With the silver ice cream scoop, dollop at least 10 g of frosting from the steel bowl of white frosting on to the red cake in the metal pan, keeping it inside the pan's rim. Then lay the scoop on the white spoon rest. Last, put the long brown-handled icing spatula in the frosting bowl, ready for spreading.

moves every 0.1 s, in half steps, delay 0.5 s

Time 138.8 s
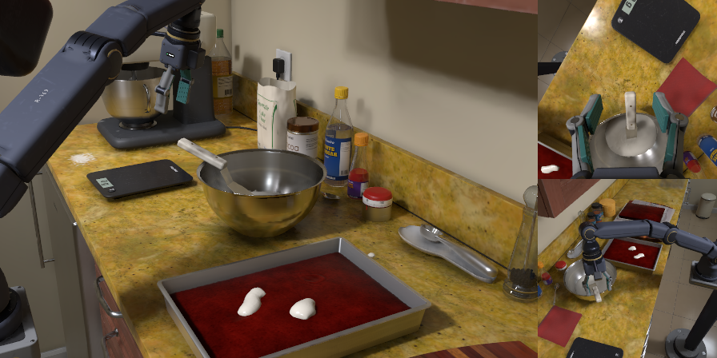C522 R451580554478597512542498591076e434544481

hold
hold
hold
hold
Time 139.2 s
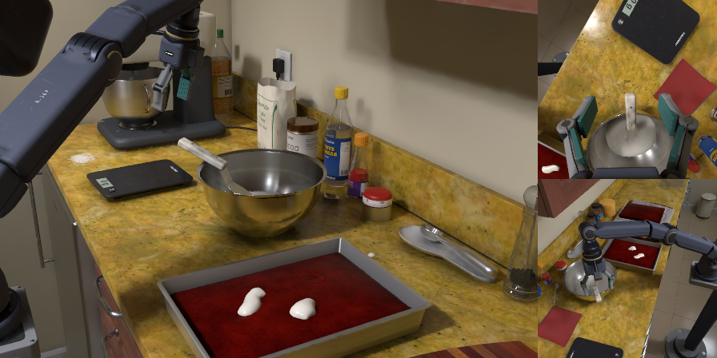C522 R451579554478597513542498591080e434545481

hold
hold
hold
hold
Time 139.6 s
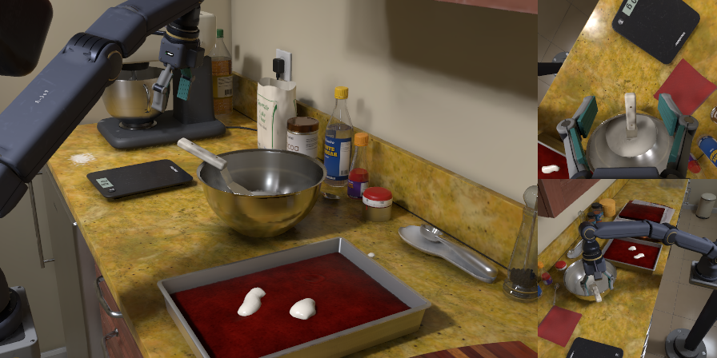C522 R451579554478597512542498591080e434545481

hold
hold
hold
hold
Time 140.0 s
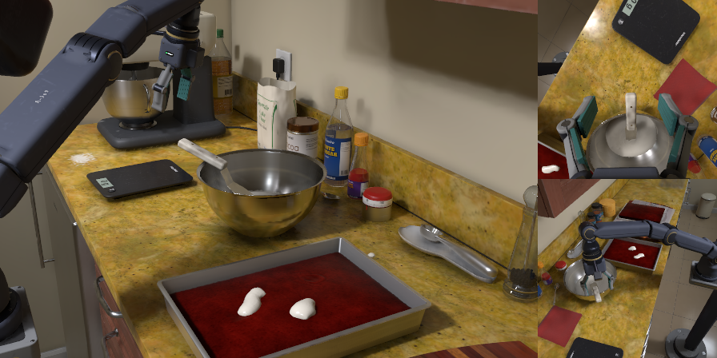C522 R451580554478597512542498591080e434545481

hold
hold
hold
hold
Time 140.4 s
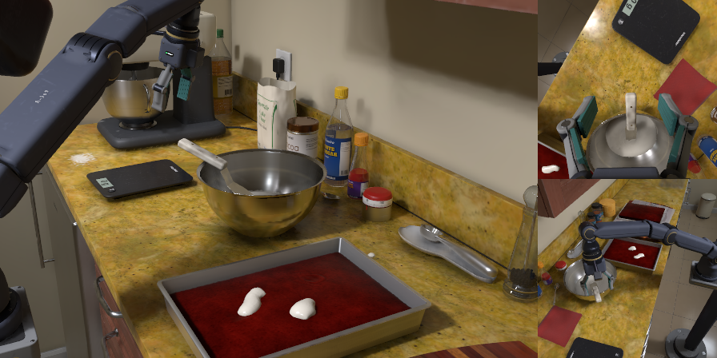C522 R451579554478597512542498591080e434545481

hold
hold
hold
hold
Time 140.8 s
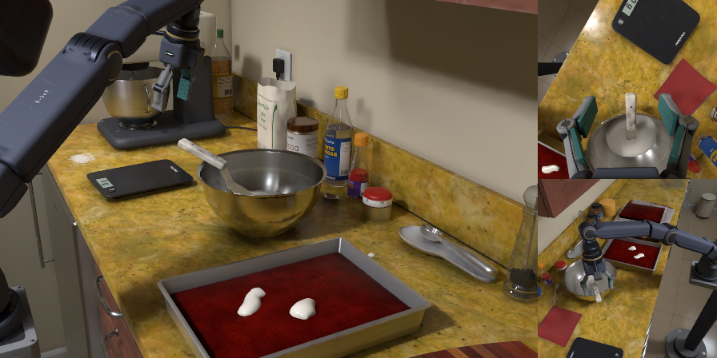C522 R451579554478597512542498591080e434545481

hold
hold
hold
hold
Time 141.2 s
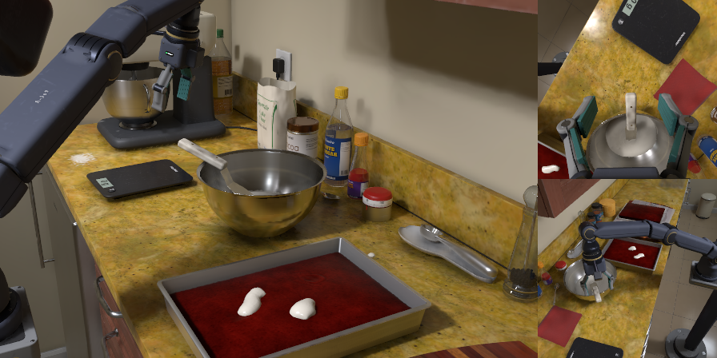C522 R451579554478597512542498591080e434545481

hold
hold
hold
hold
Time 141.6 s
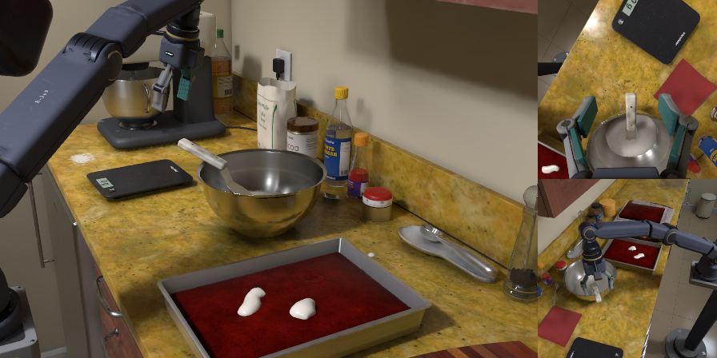C522 R451579554478597512542498591080e434545481

done
